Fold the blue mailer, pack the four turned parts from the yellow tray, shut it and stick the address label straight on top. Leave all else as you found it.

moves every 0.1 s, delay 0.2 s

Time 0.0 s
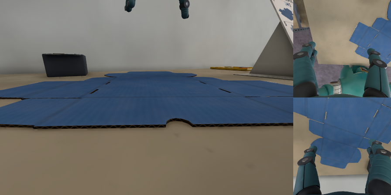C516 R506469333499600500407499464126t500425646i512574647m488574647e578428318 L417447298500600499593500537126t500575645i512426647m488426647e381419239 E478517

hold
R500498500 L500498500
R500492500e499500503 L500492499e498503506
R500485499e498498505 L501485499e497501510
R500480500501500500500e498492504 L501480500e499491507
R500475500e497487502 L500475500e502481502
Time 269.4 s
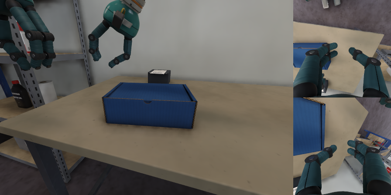C521 R467506344445581519416446489026t500478646i512521647m488521647e566459299 L440506314513599498403513522026t500524646i512481647m488481647e375472272 E500522

R495499522495530514500 Lt500489497i500506498m500505498
R497500522495530513500e495500501 Lt500501502i500496502m500496502
R498500520496526512500e494499501 Lt500499500i500501500m500500501
R499500515497521509500 Lt500503502i500496501m500495501
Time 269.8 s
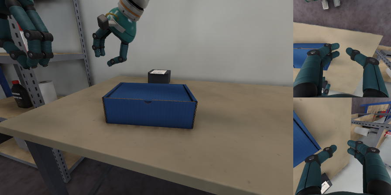C521 R465505354443572539433431528026t500478646i512521647m488521647e566460299 L440506314513599497403514522013t500516643i512486645m488487645e375471272 E500522

R500500510498514506500 Li500497501
R500500504
L500501500
hold
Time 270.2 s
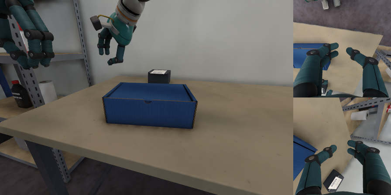C521 R465505360447567552452426546026t500478646i512521647m488521647e564460299 L440506314513599497403514522019t500519645i512483646m488482646e376471272 E500522

hold
hold
hold
L501500499
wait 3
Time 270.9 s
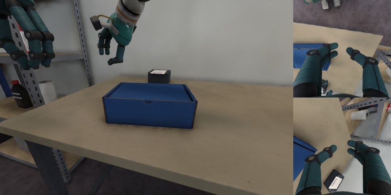C521 R465505360447567552452426546026t500478646i512521647m488521647e564460299 L440506313513599497403514522020t500519645i512482647m488482646e375471272 E500522

B501501498
B503505493
B507510485
B511515476
B514520468
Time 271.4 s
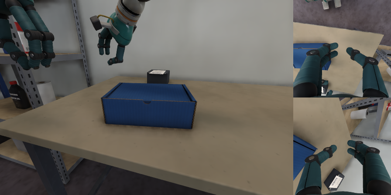C521 R465505360446567552452426546026t500478646i512521647m488521647e564460299 L440506313513599497403513522020t500519645i512482647m488482646e375471271 E500522

B517525462
B520528457
B522531452
B524533449
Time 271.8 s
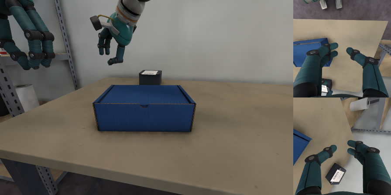C521 R465505360446567552452426546026t500478646i512521647m488521647e564460299 L440506313513599497403513522020t500519645i512482647m488482646e376471269 E500522

B525534446
B526535444
B526535444
B525534446
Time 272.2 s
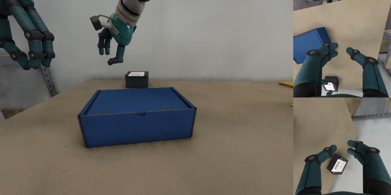C521 R465505360447567552452426546026t500478646i512521647m488521647e564460299 L440506313513599497403514522020t500519645i512482647m488482646e376471268 E500522

B524532449
B522530453
B519527458
B516524463
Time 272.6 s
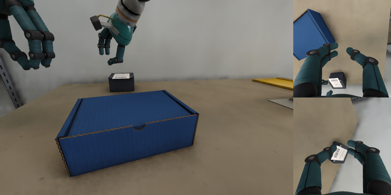C521 R465505360447567552452426546026t500478646i512521647m488521647e564460299 L440506313513599497403514522020t500519645i512482647m488482646e376471269 E500522

B514520469
B510515477
B506509485
B503504493
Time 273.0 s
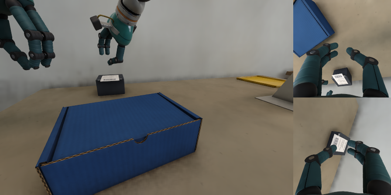C521 R465505360447567552452426546026t500478646i512521647m488521647e565460299 L440506313513599497403514522020t500519645i512482647m488482646e376471270 E500522

R501499499
hold
hold
hold
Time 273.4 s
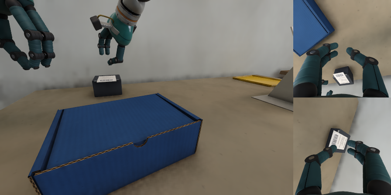C521 R465505360447567552452426546026t500478646i512521647m488521647e564460299 L440506313513599497403514522020t500519645i512482647m488482646e375471272 E500522

R502517501506501506500
R504534501511501512500
R506542499512500514500
R504538501513500515500
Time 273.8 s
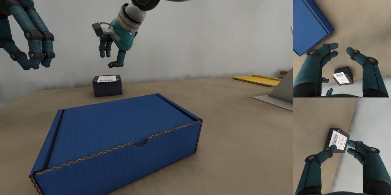C521 R465510361444561556456421542026t500478646i512521647m488521647e566463299 L440506313513599497403514522020t500519645i512482647m488482646e376471272 E500522

R497535506513501514500
R490530513511501511500
R487519515507501506500
R487507514
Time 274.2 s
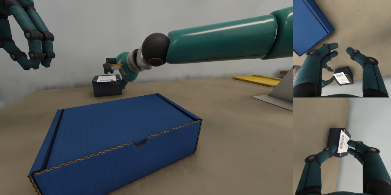C521 R465525363434538565474407527026t500478646i512521647m488521647e572491294 L440506313513599497403514522020t500519645i512482647m488482646e375471272 E500522

R488500512
R491500509
R495500504
hold
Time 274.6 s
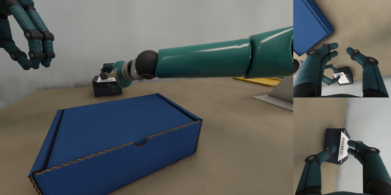C521 R460528369433533567477405523026t500478646i512521647m488521647e564499293 L440506313513599497403514522020t500519645i512482647m488482646e376471272 E500522

hold
R499501500t500505500i500496500m500496500
R498502500i500495500m500495500
Rt500506500i500495500m500495500
Rt500506500i500495500m500495500
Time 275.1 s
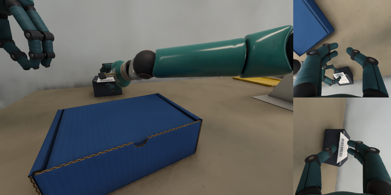C521 R459529369433533567477405523024t500479646i512520647m488520647e562499293 L440506313513599497403514522020t500519645i512482647m488482646e375471272 E500522

Rt500505500i500495500m500495500
Rt500506500i500495500m500495500
Rt500505500i500495500m500495500
Rt500505500i500495500m500494500
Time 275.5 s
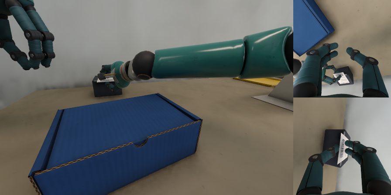C521 R458529369433533567477405523011t500486646i512514647m488514647e562499293 L440506313513599497403514522020t500519645i512482647m488482646e375471272 E500522

R500497499t500505500i500495500m500494500
R501494499i500495500m500495500
R501490499t500505497i500496498m500496498
R502486498t500515491i500489494m500490494e506487505 L499499502500499500500
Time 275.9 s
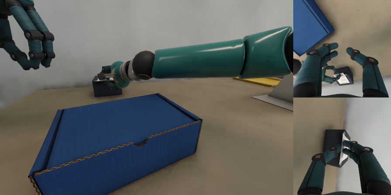C521 R458529369433533567477405523000t500492646i512509647m488508647e562499293 L440506313513599497403514522020t500519645i512482647m488482646e375471272 E500522

R503482497t500523485i500483490m500483490 L492496515500493501500e501488502
R504478496t500524485i500481490m500481490 L483493529500487503500e504485505
R506470493500499501500t500523486i500482491 L479492536500485503500e507488508
R507463488500497501500 L480493537499484503500e509487510
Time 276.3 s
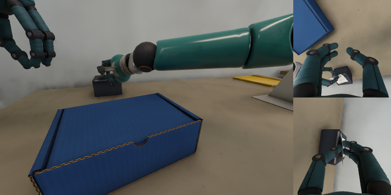C521 R459523368433532567477405523000t500494645i512507646m488506646e564494295 L439505316513599497402513518020t500519645i512482647m488482646e376469273 E500522

R507467477500494503500 L483493536500484503500e511488512
R505474467500490505500 L487492533501484503500
R503488460500488506500t500522487 L496495529500484504500
R501496458501486506500 L505497526500484504500e520493518
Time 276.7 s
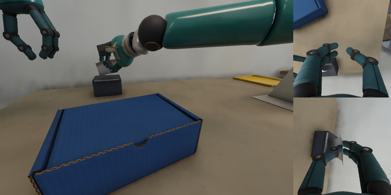C521 R462509362430531564478405521000t500495644i512507646m488505646e572486296 L431502332509600499401509494020t500519645i512482647m488482646e380464277 E500522

R501501457501485507500 L517500521500484503500e521490517
R501500457501485507500 L525501517501484503500e524493519
R500501462500487506500 L528503512501487503500e523499517
R500501470500489505500 L526504509500489502500e521501514
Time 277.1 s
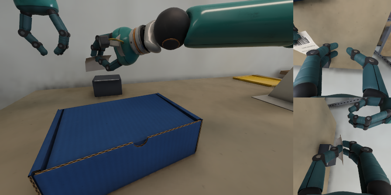C521 R462505344416523549483403517000t500495644i512507646m488505646e583488292 L432501344504600499405504470020t500519645i512482647m488482646e388461284 E500522

R500500478501492504500 L519502506500492502500
R500501485500495503500 L513501504501494501500
R500500492500497501500 L507501502
hold
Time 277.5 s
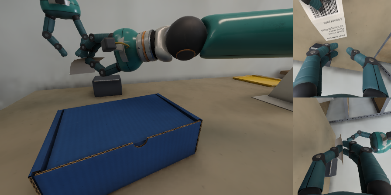C521 R462506330408516535488402513000t500495644i512507646m488505646e588492289 L443502348500600499411500455020t500519645i512482647m488482646e398461290 E500522

hold
hold
R500500500 B499500499
B491500492
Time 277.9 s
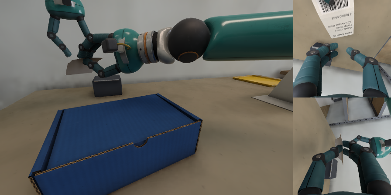C521 R462506328407515532488402513000t500495644i512507646m488505646e588492288 L445502348500600500412500452020t500519645i512482647m488482646e399461291 E500522

B478500478
B463501463
L501497495 B451502452
B444503445
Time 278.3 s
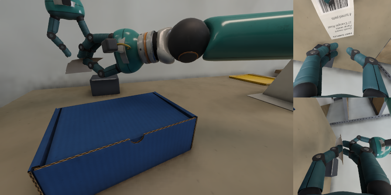C522 R461506328407516532488402514000t500495644i512507646m488505646e589492287 L445503348500600500412500452020t500519645i512482647m488482646e399461290 E500522

B443503444
B448502449
B458502458
B471501471
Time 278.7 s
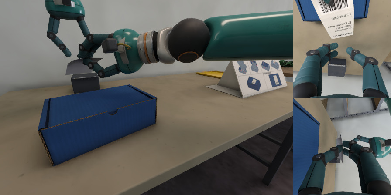C521 R462506328407515532488402513000t500495644i512507646m488505646e588492289 L445502348500600500412500452020t500519645i512482647m488482646e399461291 E500522

B487500487
L499502504499500500500
Rm500481490 L500502504
hold
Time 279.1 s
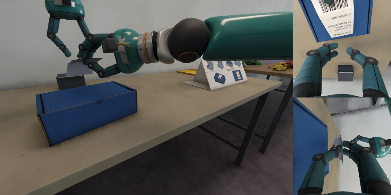C521 R462505328407515533488401513000t500495644i512507646m488505646e588492289 L445502348500600501412500452020t500519645i512482647m488482646e399461292 E500522

hold
hold
hold
hold
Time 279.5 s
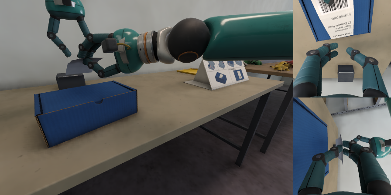C521 R461506328407515532488402513000t500495644i512507646m488505646e588492288 L445502348500600500412500452020t500519645i512482647m488482646e399461291 E500522

R499505500499501498500 L500504500
R498511499498502497500 L500507499
R497515499497503496500 L500509499
R497517500497503496500 L500508499
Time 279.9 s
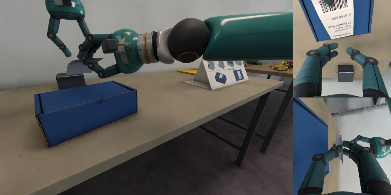C521 R461507328407516533487402514000t500495644i512507646m488505646e588492289 L445503348500600500412500452020t500519645i512482647m488482646e399461291 E500522

R498515500 L500508499
R500513500499501499500 L499508499
R501510499498500498500 L500508499
R502508497496500497500t500521488i500482491m500481489 L500508500
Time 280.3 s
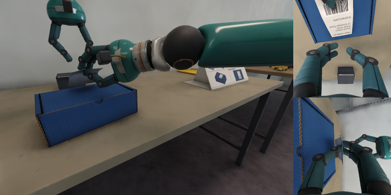C521 R460513328409522535483403518000t500495644i512507646m488505646e586494288 L445506348500600500412500452020t500519645i512482647m488482646e398463291 E500522

R502507497495500496500 L500509500
R502508497495500496500 L500509499
R502507498496500496500 L500508499
R502507499496500496500 L500508499500499500500
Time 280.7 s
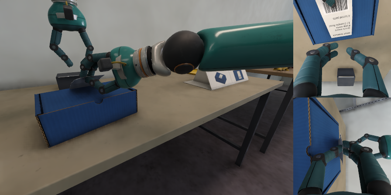C521 R461517327410527534480405523000t500495644i512507646m488505645e586493289 L445510347500600500412500452020t500519645i512482647m488482646e398465291 E500522

R502506499497500497500 L500509499
R501505499498500498500 L500508499
L500504500
R500500500499500499500 L500501500
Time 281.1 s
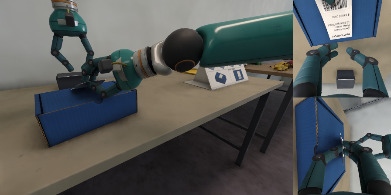C521 R462521326412534533475407528000t500495644i512507646m488505645e586488291 L445514347500600500413500452020t500519645i512482647m488482646e397467290 E500522

hold
hold
hold
hold
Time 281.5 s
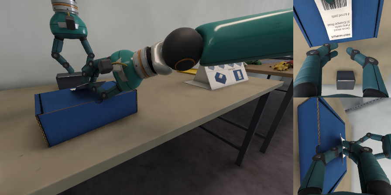C521 R462521326412535532474408529000t500495644i512507646m488505645e586487291 L445515347500600500413500452020t500519645i512482647m488482646e397468290 E500522

L499500500
hold
hold
hold
L509507495
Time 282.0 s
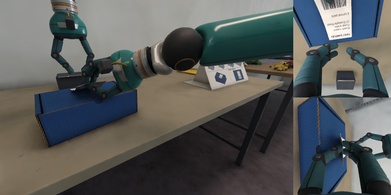C521 R462521326412535532474408529000t500495644i512507646m488505645e586487291 L445515347500600500413500452020t500519645i512482647m488482646e397468290 E500522

L518515490
L520521488
L516522490
L508519494
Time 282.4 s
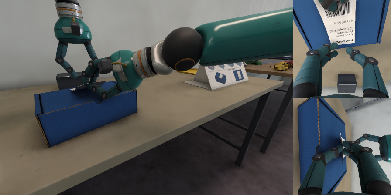C521 R462521326412535532474408529000t500495644i512507646m488505645e586487291 L450519344500600500412500452020t500519645i512482647m488482646e397469290 E500522

L503513498
L500508499
L500508499
hold
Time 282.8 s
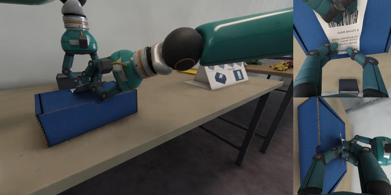C521 R462521326412535532474408529000t500494644i512507646m488505645e586487291 L453525342500600500413500451020t500520645i512482646m488482646e398474291 E500522

L499508499
hold
Lt500496499i500503499m500502500
Rt500516491i500486493m500485492 Lt500493498i500505499m500505499
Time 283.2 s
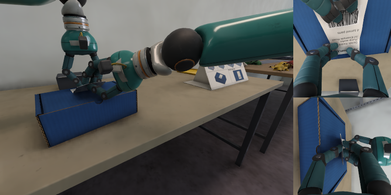C521 R462521326412535532474408529000t500494644i512507646m488505645e585487291 L453525342500600500413500451020t500520645i512482646m488482646e398474291 E500522

Rt500506498i500495498m500495498 Lt500491497i500507498m500506498
Rt500499500i500501500m500501500 Lm500506499
Rt500498500i500502500m500502500 L498507499t500498500i500502500m500503500
Rt500497500i500503500m500503500 Lt500502501i500498501m500500501
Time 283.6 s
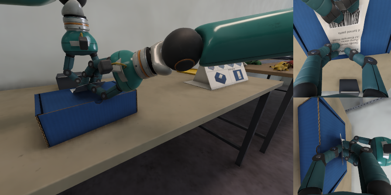C521 R462521326412535532474408529000t500494645i512507646m488506646e585487291 L453526342501600501413501452009t500513643i512487645m488485644e398474290 E500522

Rt500496500i500504500m500504500 Lt500504502m500499502
Rt500488500i500510500m500510500 Li500496502m500498502
Rt500487500m500510501 Lt500505502m500497502
Rt500488500i500506501 Lt500506502i500495502
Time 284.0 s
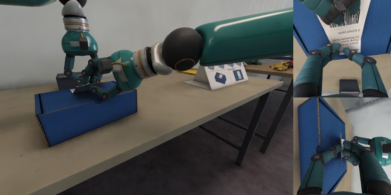C521 R462521326412535532474408529004t500489645i512511646m488509646e585487291 L453526342501600501412501452007t500512643i512488644m488487644e398474291 E500522

Rt500490501i500503501
Lm500497502
Rm500501500
Lt500505502
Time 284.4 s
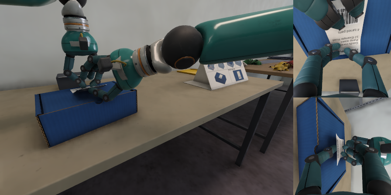C521 R462520326412535532474408529022t500479645i512518647m488518647e585487292 L453526342501600501412501452009t500513643i512488645m488486645e398474291 E500522

hold
Lm500496502
R502504498t500496501
R505504495
R508504491
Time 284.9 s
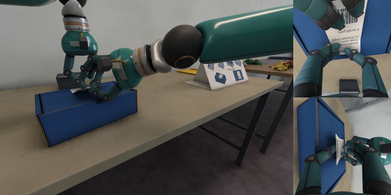C521 R462520326412536532474408529023t500478645i512518647m488519647e585486292 L453526342501600501412501452010t500514643i512487645m488486645e398474291 E500522

R511502487t500498500
R516499481t500499500
R520494478t500501499 L498506500i500496501
R526490487t500503499 L503505495
